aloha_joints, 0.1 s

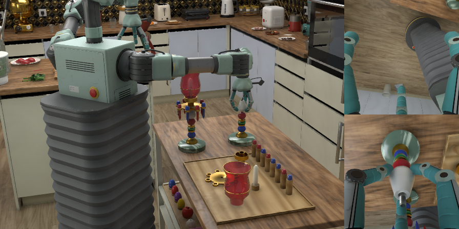R joints 87 48 -96 75 -122 99 -14, 569 -375 170, -1 -2 -100, -98 -18 1, 34, tips 0 -25 146, 21 12 146, -23 12 146. L joints 117 33 -86 104 -108 127 -61, 432 136 448, 0 0 -100, 0 -100 0, 142, tips 0 82 147, 71 -41 147, -71 -41 147. Torso joints 494. Base. Camera -1266 -1237 883, 77 53 -34, 55 -83 -4
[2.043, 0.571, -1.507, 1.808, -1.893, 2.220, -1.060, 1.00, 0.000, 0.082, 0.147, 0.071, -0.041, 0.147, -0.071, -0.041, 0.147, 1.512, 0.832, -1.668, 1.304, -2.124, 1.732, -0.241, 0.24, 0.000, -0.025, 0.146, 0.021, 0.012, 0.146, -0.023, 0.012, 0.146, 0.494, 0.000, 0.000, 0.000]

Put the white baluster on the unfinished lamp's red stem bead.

[2.043, 0.570, -1.507, 1.808, -1.893, 2.220, -1.060, 1.00, 0.000, 0.082, 0.147, 0.071, -0.041, 0.147, -0.071, -0.041, 0.147, 1.499, 0.832, -1.666, 1.300, -2.125, 1.718, -0.237, 0.14, 0.000, -0.018, 0.143, 0.014, 0.007, 0.143, -0.013, 0.007, 0.142, 0.494, 0.000, 0.000, 0.000]
